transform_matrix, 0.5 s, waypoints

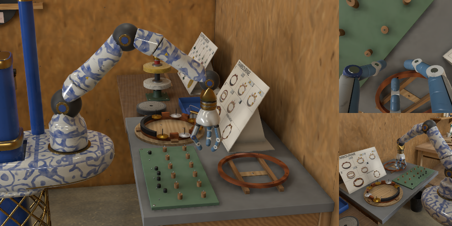R 559 -139 930, 0 0 -100, 99 11 0, 39, tips 0 -28 146, 24 13 147, -24 13 147. Base. Camera 71 -1758 1705, 19 91 -36, 98 -21 0
matrix: -0.105 0.994 0.001 0.559 0.994 0.105 0.000 -0.139 0.000 0.001 -1.000 0.930; gripper: 0.039; thumb: 0.000 -0.028 0.146; index: 0.024 0.013 0.147; middle: -0.024 0.013 0.147
base: 0.000 0.000 0.000

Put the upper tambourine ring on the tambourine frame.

matrix: -0.180 0.984 0.002 0.588 0.984 0.180 -0.002 -0.264 -0.002 0.002 -1.000 0.914; gripper: 0.040; index: 0.024 0.014 0.147; middle: -0.024 0.014 0.147
